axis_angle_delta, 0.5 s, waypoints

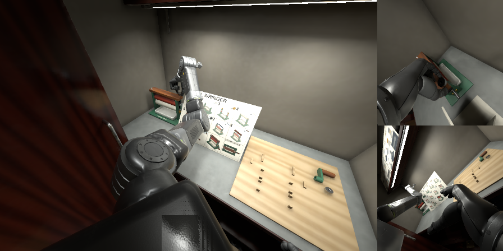R 197 -21 182, -28 96 6, 96 27 3, 96, tips 15 -12 123, 21 106 124, 4 106 125, -13 107 122, -28 104 102. L 318 773 210, 2 -1 -100, 23 -97 1, 19, tips 15 -23 125, 15 -71 125, 7 -43 74, -10 -40 66, -22 -39 60. Base. Head 63 41. Camera 27 77 590, 34 67 -66, 89 -45 0

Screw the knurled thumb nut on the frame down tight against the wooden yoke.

right position: 0.0 0.0 0.0; rotation: 0.95 0.31 0.07 0.1
left position: 0.0 0.1 0.2; rotation: 0.01 0.02 1.00 36.1; gripper: 1.9; thumb: 0.0 0.0 -0.1; index: 0.0 0.0 0.0; middle: 0.0 0.0 0.0; ring: 0.0 0.0 0.0; little: 0.0 0.0 0.0
base: 0.0 0.0 0.0
